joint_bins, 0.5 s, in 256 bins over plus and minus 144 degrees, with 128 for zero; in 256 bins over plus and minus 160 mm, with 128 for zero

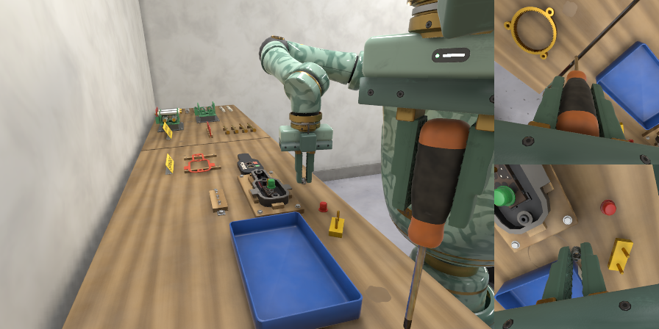R joints 117 26 -105 122 126 -91 41, 381 -76 103, 0 -1 -100, -98 20 0, 11. L joints 149 60 -121 105 156 -120 113, 445 337 263, -1 0 -100, 53 -85 0, 29. Torso joints 274. Base. Camera 620 504 375, -17 -92 -35, -98 20 -5

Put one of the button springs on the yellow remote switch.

127 113 127 124 125 134 144 19 128 128 128 128 128 128 128 0 128 128 128 128
